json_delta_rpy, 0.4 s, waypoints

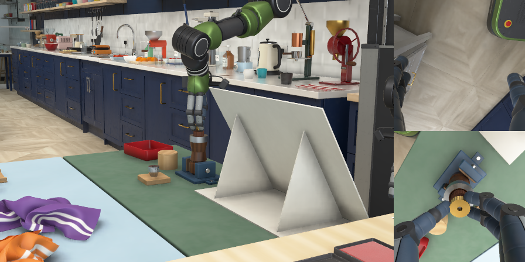R 589 -312 950, 0 1 -100, 93 37 1, 17, tips 0 -19 145, 12 15 146, -12 16 146. L 477 221 849, 0 0 -100, -100 0 0, 126, tips 0 75 145, 12 -74 147, -12 -74 147. Base. Camera 1747 592 1204, -77 -61 -18, -62 79 0

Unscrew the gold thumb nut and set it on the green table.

{"right": {"position": {"x": 1.5, "y": -2.0, "z": 0.2}, "rotation": {"roll": -0.8, "pitch": 0.2, "yaw": 61.0}, "grip": 0.02, "thumb": {"thumb_x": 0.0, "thumb_y": 16.8, "thumb_z": -6.6}, "index": {"index_x": 0.0, "index_y": -10.2, "index_z": -3.7}, "middle": {"middle_x": 0.0, "middle_y": -8.7, "middle_z": -3.1}}, "left": {"position": {"x": -0.3, "y": -0.5, "z": -0.8}, "rotation": {"roll": 0.0, "pitch": -0.1, "yaw": 0.0}}, "base": {"forward": 0.1, "left": 0.0, "turn_left": 0.0}}
